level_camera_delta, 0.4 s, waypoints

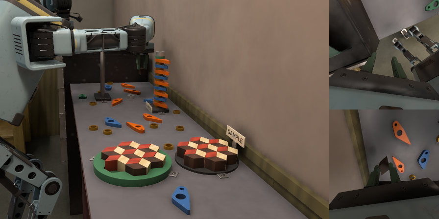R -102 287 1632, 1 100 1, -87 2 -49, 26. L -491 200 1642, 0 100 0, -32 0 -95, 43. Base. Camera 401, 1 30 95, 100 -5 0

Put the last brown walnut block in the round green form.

R488468353499474500496 L500500500500500500500 B500500500
